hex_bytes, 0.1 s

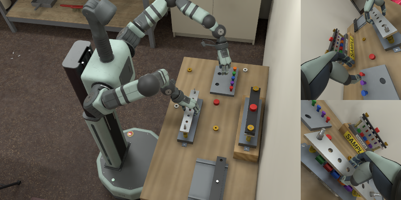R 29 1359 980, 1 100 2, 96 0 -26, 40, tips 13 12 104, 17 65 105, 3 65 106, -10 65 102. L 211 1297 1176, 0 100 0, -24 0 97, 34, tips 13 -16 104, 20 -62 105, 6 -63 105, -8 -33 55. Base. Camera 1461, -10 78 61, 99 13 0

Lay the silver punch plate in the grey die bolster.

8007FE812800800800B0F800800800800800800800800800800800800800800800800800800937800800800800800800800800800800800800800800800
